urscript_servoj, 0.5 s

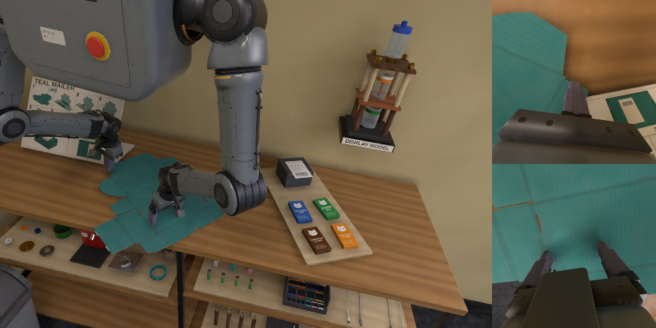R joints -14 16 -55 86 1 -51 -9, 173 3 18, 12 24 -96, 90 -44 0, 90. L joints -20 13 -6 91 -1 -69 3, 288 323 41, 3 17 -99, 14 98 17, 0. Torso joints 680. Base. Camera -538 -465 836, 79 22 -57, 34 -94 10
servoj([-0.2427, 0.2722, -0.9569, 1.5086, 0.0154, -0.8832, -0.1508]) # right
rq_move(11) # right
servoj([-0.3559, 0.2282, -0.1016, 1.5887, -0.0146, -1.2021, 0.0463]) # left
rq_move(255) # left
set_torso([0.680])
set_base([0.000, 0.000, 0.0000])

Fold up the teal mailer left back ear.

servoj([-0.2405, 0.2648, -0.9614, 1.4753, 0.0206, -0.8616, -0.1505]) # right
servoj([-0.2403, 0.3134, -0.2426, 1.4730, 0.0204, -1.1648, 0.0071]) # left
set_torso([0.679])
